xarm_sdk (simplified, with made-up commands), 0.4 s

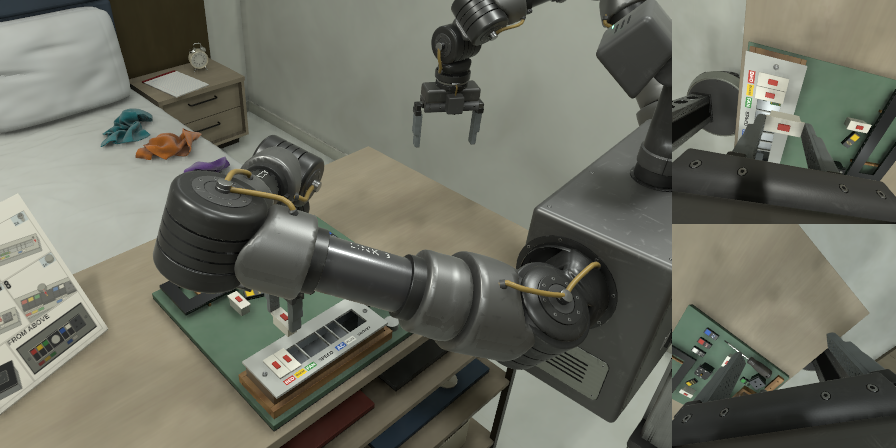R 510 -189 251, 0 0 -100, -62 -78 0, 110. L 445 326 140, 1 0 -100, 100 -7 1, 49. Base. Camera -124 779 848, 57 -58 -59, -71 -70 0
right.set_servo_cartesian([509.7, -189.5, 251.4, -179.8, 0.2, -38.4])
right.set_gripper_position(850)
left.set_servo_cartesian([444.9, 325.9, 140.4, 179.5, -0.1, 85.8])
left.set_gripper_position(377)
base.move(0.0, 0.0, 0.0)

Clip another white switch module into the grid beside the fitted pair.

right.set_servo_cartesian([510.5, -189.4, 251.0, -179.8, 0.1, -38.4])
left.set_servo_cartesian([417.1, 323.7, 104.4, 180.1, 0.1, 85.9])
left.set_gripper_position(302)
base.move(-0.1, 0.0, 0.0)
